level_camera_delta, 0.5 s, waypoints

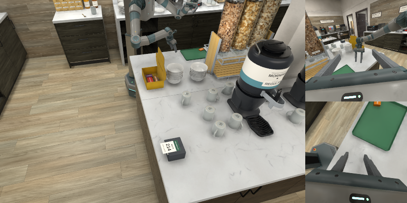R 235 1036 1862, 32 91 27, 54 6 -84, 62. L 379 733 2157, -43 18 -88, -90 -3 44, 128. Base. Camera 1110, 0 70 71, 100 0 0

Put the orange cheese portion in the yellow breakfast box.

R696505568497497497492 L500500501500500500500 B500500500
